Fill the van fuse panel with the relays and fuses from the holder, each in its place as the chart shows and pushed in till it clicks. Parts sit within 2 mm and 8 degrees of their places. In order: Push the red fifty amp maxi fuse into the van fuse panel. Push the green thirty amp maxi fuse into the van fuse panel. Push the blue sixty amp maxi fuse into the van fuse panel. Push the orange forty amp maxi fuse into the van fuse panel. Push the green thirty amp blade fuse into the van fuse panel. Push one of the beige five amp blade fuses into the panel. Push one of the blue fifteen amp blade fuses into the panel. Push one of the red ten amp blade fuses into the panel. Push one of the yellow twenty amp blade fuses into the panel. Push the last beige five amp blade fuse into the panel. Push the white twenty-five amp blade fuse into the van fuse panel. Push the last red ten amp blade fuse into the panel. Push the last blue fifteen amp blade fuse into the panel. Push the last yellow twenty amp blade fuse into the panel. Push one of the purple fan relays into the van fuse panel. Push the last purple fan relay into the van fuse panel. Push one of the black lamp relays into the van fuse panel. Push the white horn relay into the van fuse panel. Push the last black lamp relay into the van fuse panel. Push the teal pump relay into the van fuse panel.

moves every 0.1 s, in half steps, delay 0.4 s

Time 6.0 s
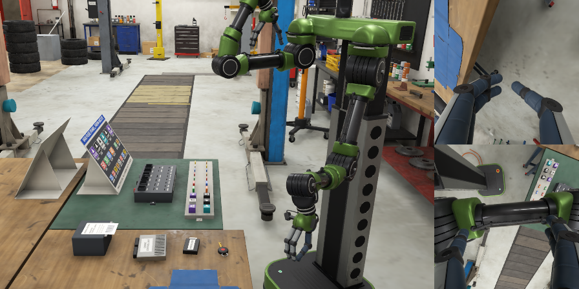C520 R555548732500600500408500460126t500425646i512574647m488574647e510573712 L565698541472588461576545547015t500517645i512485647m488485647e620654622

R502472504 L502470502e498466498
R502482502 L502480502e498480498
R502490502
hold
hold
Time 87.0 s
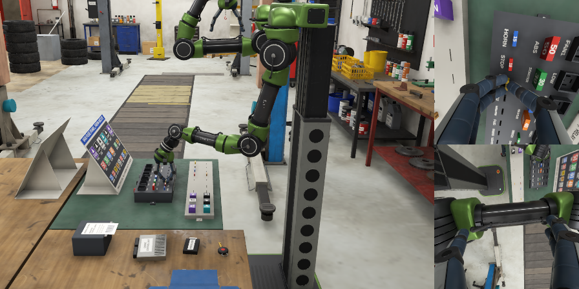C520 R511537759500600500400500498126t500425646i512574647m488574647e462561758 L443701690505600500400505492000t500509644i512493646m488493646e538643658

L575474564500502500500
L590484578500504500500t500503500i500495500
L602496586
L606504590500504500500t500502501m500499500
L606510590m500499500
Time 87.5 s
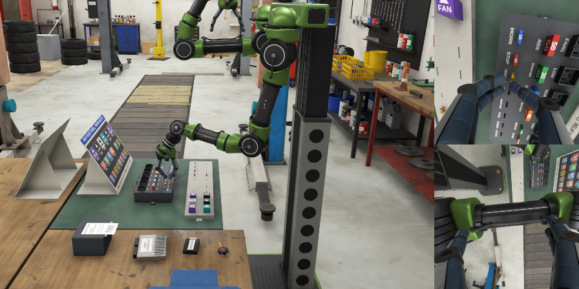C520 R511537759500600500400500498126t500425646i512574647m488574647e462561758 L446696693505600500400505492007t500513645i512489646m488489646e540643658

L604516590502504498500
L604522588502504498500
L600526584
L590530574500504500500
L575534562
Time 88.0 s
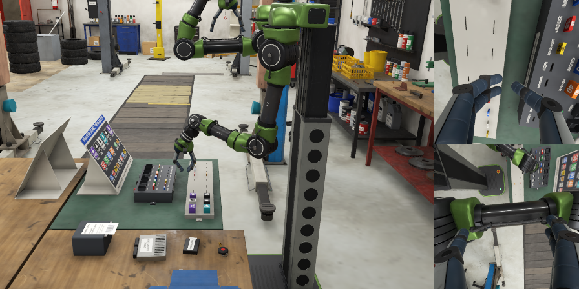C520 R511537759500600500400500498126t500425646i512574647m488574647e462561758 L466695710504600499400504495015t500517645i512484646m488485646e548645657

L551536543
L531538525
L516534512
L508528504
L502518500
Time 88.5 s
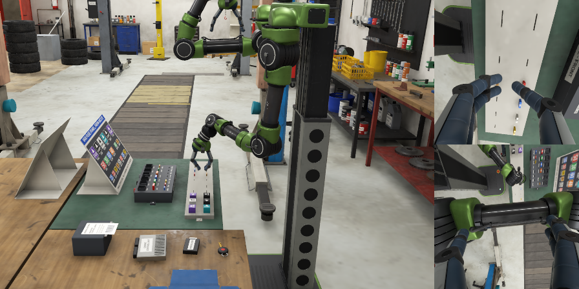C520 R511537759500600500400500498126t500425646i512574647m488574647e462561758 L485700727504600499400504497016t500517646i512484646m488484646e552645658

hold
hold
hold
hold
L502502498t500495500i500504500m500505500
